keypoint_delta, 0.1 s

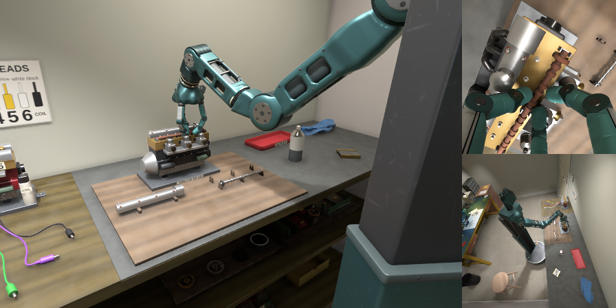R -131 275 889, 0 100 0, 59 0 -81, 19, tips 0 -18 152, 16 9 153, -15 9 152. Base. Camera 443, 1 37 93, 100 -2 0

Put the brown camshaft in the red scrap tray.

R500502500497499504503499496t500500500i500500500m500500500 B500500500
